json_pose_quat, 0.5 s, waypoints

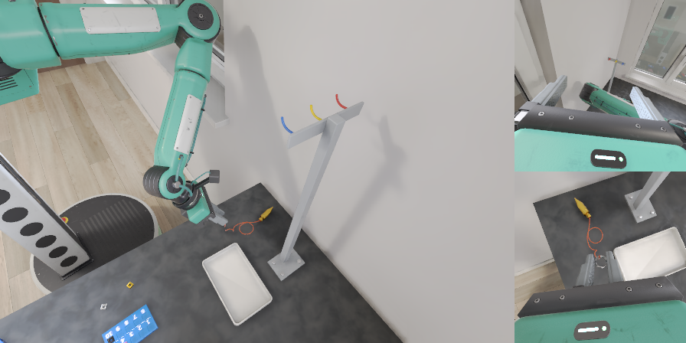R 320 -608 106, 47 -33 -82, -36 -92 16, 21. L 361 -120 764, 29 -93 -22, -96 -29 -4, 110. Camera 93 -923 756, 49 43 -76, 72 -69 8
{"right": {"position": [0.320, -0.608, 0.106], "rotation": [0.132, 0.940, -0.156, 0.273], "gripper": 0.021}, "left": {"position": [0.361, -0.120, 0.764], "rotation": [0.357, 0.620, -0.476, 0.512], "gripper": 0.110}}

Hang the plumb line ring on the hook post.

{"right": {"position": [0.451, -0.632, 0.238], "rotation": [0.244, 0.916, 0.000, 0.320], "gripper": 0.000}, "left": {"rotation": [0.357, 0.619, -0.476, 0.512]}}
